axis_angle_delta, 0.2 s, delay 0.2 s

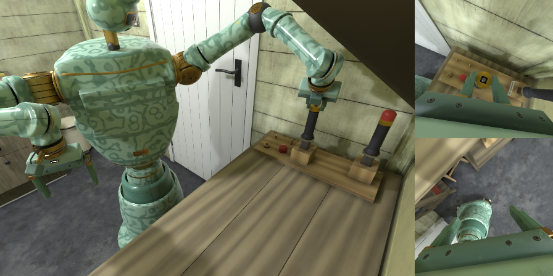R 360 -202 929, 0 0 -100, 0 -100 0, 110. L 417 600 1028, -35 47 -81, 81 59 0, 34. Base. Camera 911 -7 1354, -78 31 -54, 39 92 -4

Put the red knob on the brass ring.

right position: 0.0 0.0 0.0
left position: 0.0 -0.1 -0.3; rotation: 0.55 0.83 0.03 0.3; gripper: 5.7
base: 0.0 0.0 0.0
